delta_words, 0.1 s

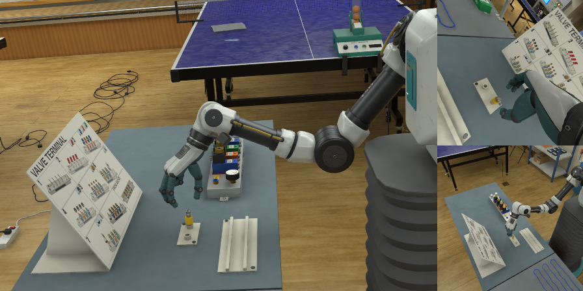R -148 708 1466, 0 100 0, -89 0 -45, 49, tips 15 15 124, 24 79 126, 6 79 126, -10 41 66, -22 39 59. Base. Camera 795, -3 36 93, 100 9 0

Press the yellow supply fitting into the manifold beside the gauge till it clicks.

R down 4 tipaway 0 open 1t499500500i500500500m500500500r500500500l500500500 B500500500
